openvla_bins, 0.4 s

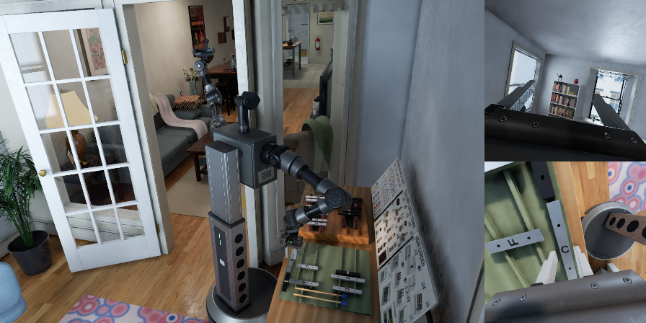R 258 496 1807, 6 91 41, -95 -8 31, 32. L -252 -706 2164, -4 9 -100, -100 8 5, 110. Base. Camera 1241, -6 -91 -40

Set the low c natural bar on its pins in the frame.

128 129 128 128 128 128 74 128 128 128 128 128 128 255 128 128 128
